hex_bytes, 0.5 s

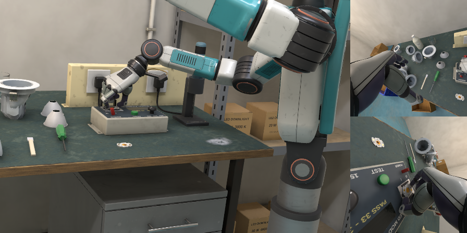R -151 457 1690, -27 94 18, -63 -3 -78, 17, tips 17 21 105, 17 74 105, 7 33 78, -8 30 70, -17 30 62. L -187 72 1463, 0 100 0, 95 0 -30, 93, tips 15 10 122, 21 -103 119, 4 -105 123, -13 -106 119, -28 -102 98. Camera 517, 3 26 96, 99 -11 0

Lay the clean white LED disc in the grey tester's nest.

7DC8047A2801800802C6B7FB7F380680080180780080680C800800800800800800805803800800800802000800800800800800800800800800800800800800800800
